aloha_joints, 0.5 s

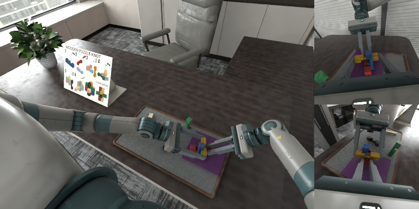R joints 44 49 -62 82 -65 76 -96, 520 -226 49, -29 72 -63, 93 37 0, 21. L joints 32 18 -72 103 -153 33 10, 508 -195 63, 34 -83 -44, -93 -38 0, 87. Torso joints 779. Base. Camera 98 -269 746, 57 40 -72, 51 -86 -8
[0.564, 0.306, -1.255, 1.804, -2.664, 0.569, 0.170, 0.68, 0.769, 0.849, -1.091, 1.425, -1.138, 1.330, -1.669, 0.16, 0.779, 0.000, 0.000, 0.000]

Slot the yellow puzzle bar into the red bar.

[0.559, 0.305, -1.260, 1.779, -2.659, 0.546, 0.157, 0.60, 0.770, 0.848, -1.093, 1.425, -1.143, 1.328, -1.668, 0.08, 0.779, 0.000, 0.000, 0.000]
